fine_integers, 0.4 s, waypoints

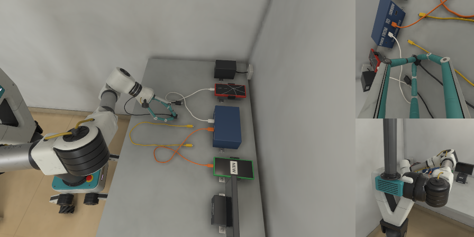R 650 113 43, 69 -15 -71, -69 15 -71, 10, tips 0 -3 198, 14 7 199, -15 6 199. Base. Camera 684 -376 781, -2 54 -84, 100 -2 -3
65046,11329,4284,-15924,19657,-8146,1045,0,-334,19795,1405,656,19865,-1467,647,19861,0,0,0

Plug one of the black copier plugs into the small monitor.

65173,10210,5683,-15926,19660,-8145,0,0,-150,19703,-189,315,19360,134,299,19284,-2,-24,-2
